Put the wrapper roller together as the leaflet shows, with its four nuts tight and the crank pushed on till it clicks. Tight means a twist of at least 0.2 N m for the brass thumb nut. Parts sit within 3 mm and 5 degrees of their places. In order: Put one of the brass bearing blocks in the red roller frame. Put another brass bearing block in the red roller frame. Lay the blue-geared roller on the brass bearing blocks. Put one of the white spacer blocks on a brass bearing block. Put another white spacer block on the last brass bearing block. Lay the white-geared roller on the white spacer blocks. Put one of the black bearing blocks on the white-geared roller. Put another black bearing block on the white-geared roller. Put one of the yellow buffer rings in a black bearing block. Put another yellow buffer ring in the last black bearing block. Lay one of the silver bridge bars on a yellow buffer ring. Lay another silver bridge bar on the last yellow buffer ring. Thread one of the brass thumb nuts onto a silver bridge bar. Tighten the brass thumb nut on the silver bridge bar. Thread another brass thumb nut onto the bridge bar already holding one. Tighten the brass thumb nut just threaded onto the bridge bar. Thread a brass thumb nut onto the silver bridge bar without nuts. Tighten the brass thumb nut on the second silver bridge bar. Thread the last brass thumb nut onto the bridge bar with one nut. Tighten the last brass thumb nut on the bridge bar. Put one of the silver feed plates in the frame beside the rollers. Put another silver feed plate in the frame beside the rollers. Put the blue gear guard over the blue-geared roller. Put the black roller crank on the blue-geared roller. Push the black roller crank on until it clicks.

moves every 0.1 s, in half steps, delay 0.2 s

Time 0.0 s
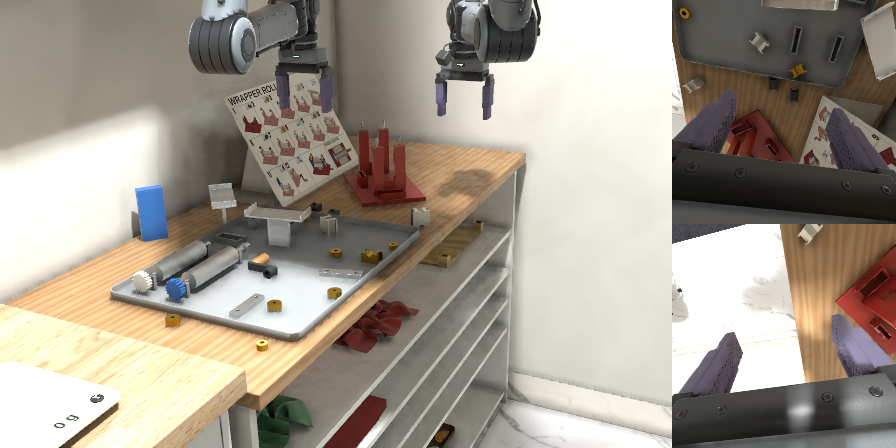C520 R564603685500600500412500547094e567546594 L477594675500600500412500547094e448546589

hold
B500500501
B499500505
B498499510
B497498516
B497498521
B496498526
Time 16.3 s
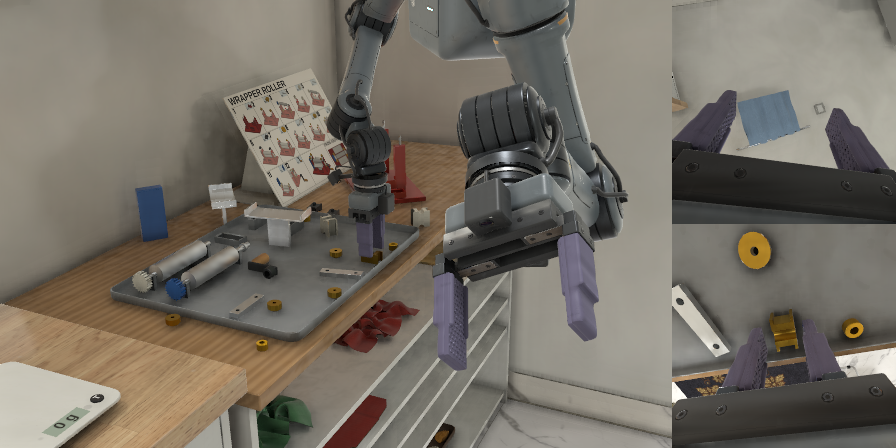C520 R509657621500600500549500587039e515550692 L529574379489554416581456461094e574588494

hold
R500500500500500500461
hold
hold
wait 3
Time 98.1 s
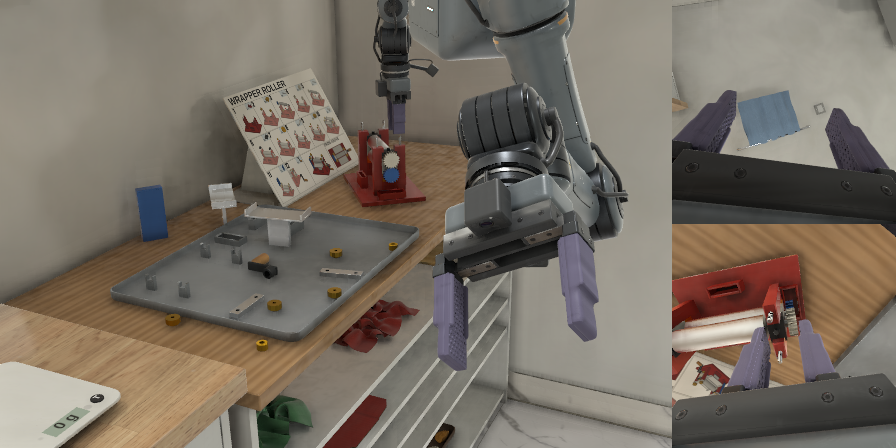C520 R526618712501600500520500402033e550478699 L529574379489554416581456461094e574588494

R464516399500492500500
R462518398500492502500
R462518398498492500500
R463518401498490500500
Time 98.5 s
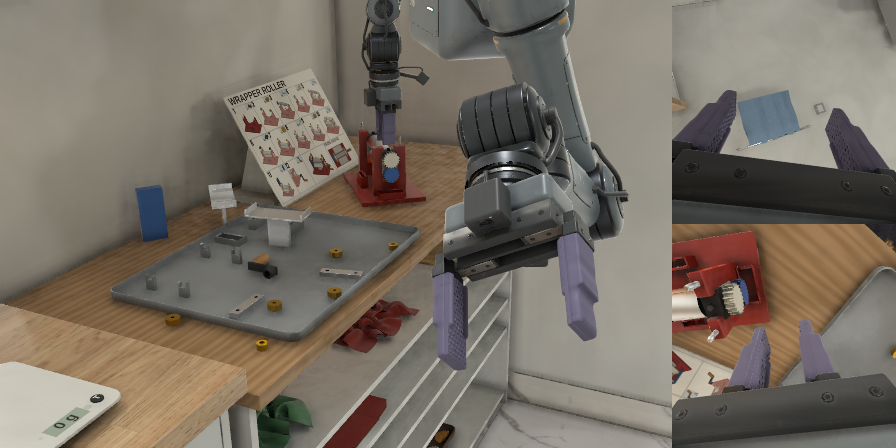C520 R518621690500600500527500404033e547482701 L529574379489554416581456461094e574588494

R463520401500490500500
R464520399500492500500
R462518398500492500500
R462518398500490500500
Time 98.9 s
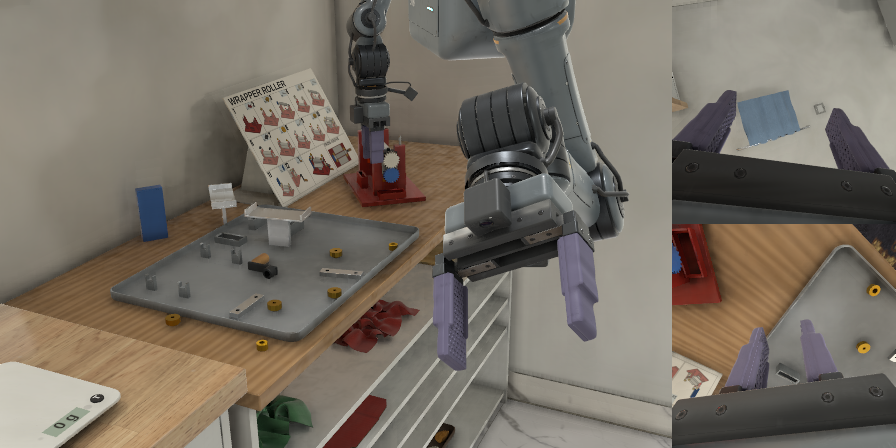C520 R511625670500600500533500405036e537495705 L529574379489554416581456461094e574588494

R462520398500490500500
R462520398500492500500
R461518400500492500500
R461518400500490500500e403600456
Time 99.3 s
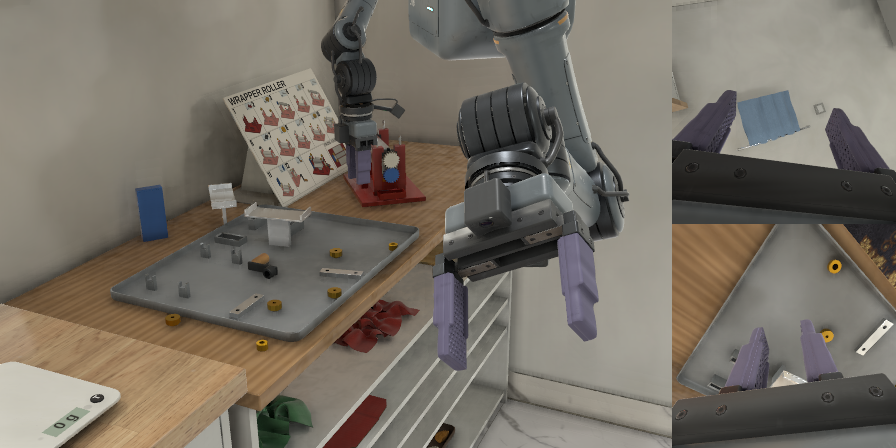C520 R502629647500600500539500408036e520516704 L529574379489554416581456461094e574588494

R464520399500490500500e398594440
R462518398500492500500
R464520399500492500500
R464520399500492500500
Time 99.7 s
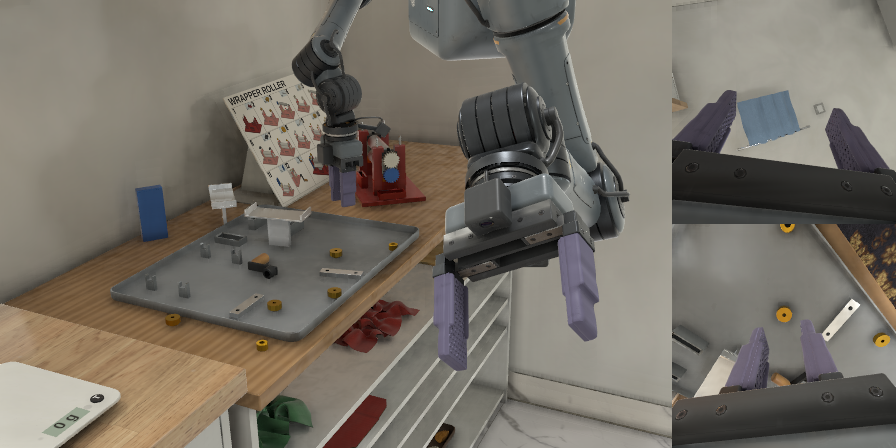C520 R494633625500600499545500411036e499537692 L528574379489554416581456461094e574588494

R464518399500492498500e412552400
R462518398500490500500e404522392
R461518400500490500500e405500387
R463518401500492500500e421498388
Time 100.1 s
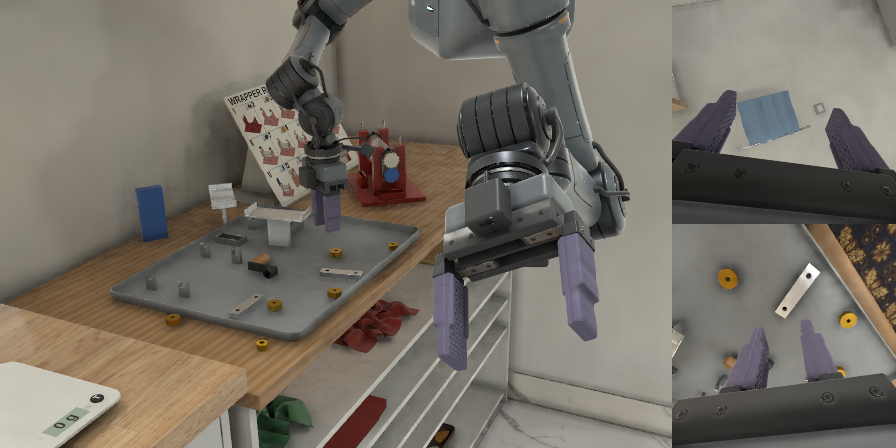C520 R484638599500600499552499415036e479548670 L529574379489554416581456461094e574588494

R463518401500492500500e444508393
R464518399500490500500
R461518400500490500500
R461518400500492500500
